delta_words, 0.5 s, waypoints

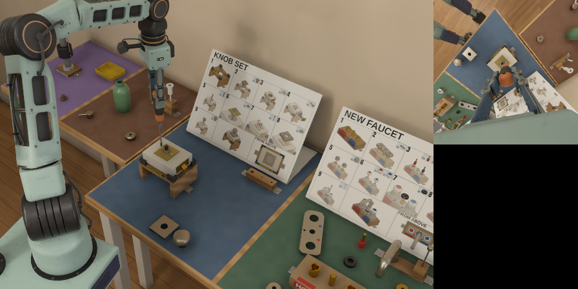R -159 858 1167, -1 100 -1, -40 0 91, 31. Base. Camera 1963, 1 66 75, 100 -1 0

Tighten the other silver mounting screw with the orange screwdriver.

R right 2 down 10 cw 18 close 31
